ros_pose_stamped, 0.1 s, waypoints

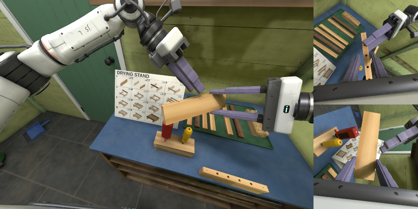R 423 -164 1114, 47 77 -43, 45 21 87, 60. L 432 -89 1163, -12 -71 -70, -79 -36 50, 34. Base. Head 5 45. Camera 151 7 1357, 70 6 -71, 9 -100 0
right_pose: {position: {x: 0.4227, y: -0.1642, z: 1.1144}, orientation: {x: 0.340, y: 0.775, z: 0.528, w: 0.072}}
right_gripper: {position: 0.0597}
left_pose: {position: {x: 0.4317, y: -0.0888, z: 1.1626}, orientation: {x: 0.816, y: -0.428, z: 0.120, w: 0.369}}
left_gripper: {position: 0.0344}
base: {forward: 0.0000, left: 0.0000, turn_left: 0.000}
head: {pan: 0.088, tilt: 0.784}

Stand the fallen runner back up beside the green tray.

right_pose: {position: {x: 0.4220, y: -0.1643, z: 1.1150}, orientation: {x: 0.346, y: 0.775, z: 0.524, w: 0.071}}
right_gripper: {position: 0.0495}
left_pose: {position: {x: 0.4175, y: -0.0934, z: 1.1364}, orientation: {x: 0.817, y: -0.425, z: 0.118, w: 0.371}}
base: {forward: -0.0002, left: 0.0000, turn_left: 0.000}
head: {pan: 0.092, tilt: 0.775}
